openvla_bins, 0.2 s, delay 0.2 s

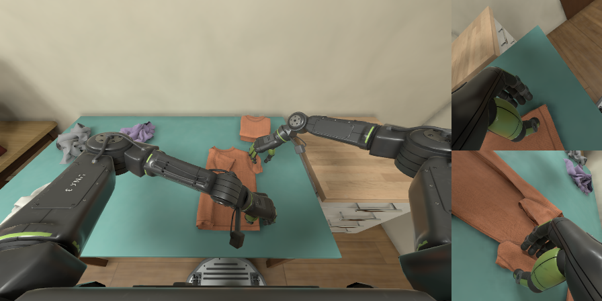R 153 44 661, 0 67 74, -100 -2 2, 32, tips 15 23 124, 21 71 126, 4 70 126, -12 71 122, -28 72 110. L 107 232 494, 1 68 74, -100 3 -2, 30, tips 15 -25 124, 21 -69 125, 4 -70 125, -12 -70 121, -28 -72 109. Base. Head 0 48. Camera 1370, 0 -67 -74

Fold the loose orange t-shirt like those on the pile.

129 130 131 128 128 128 85 128 128 128 128 128 128 128 128 128 128 128 128 128 128 128 128 130 130 128 128 128 80 128 128 128 128 128 128 128 128 128 128 128 128 128 128 128 128 128 128 128 128
